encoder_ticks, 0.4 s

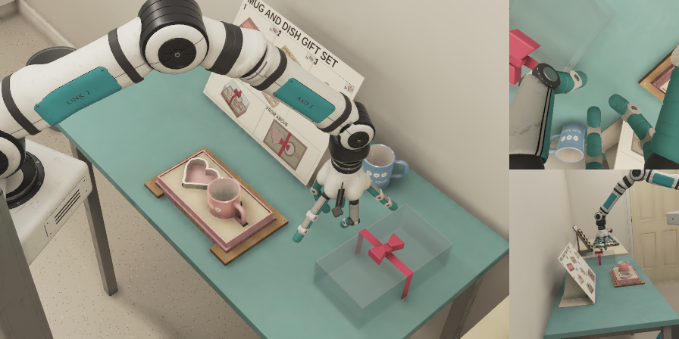R joints 52 56 79 0 46 -102, 445 -498 153, -1 1 -100, 65 76 0, 37, tips 0 -26 147, 112 -36 130, 16 21 146, -16 21 147, -109 -35 133. Torso joints 869. Base. Camera -552 -773 1402, 61 29 -74, 44 -90 1
2642,2685,2942,2045,2570,891,37,0,-26,147,112,-36,130,16,21,146,-16,21,147,-109,-35,133,869,0,0,2048

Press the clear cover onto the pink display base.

2693,2820,2685,2049,2687,691,37,0,-27,147,112,-36,130,15,21,146,-16,22,147,-113,-36,129,869,0,0,2048
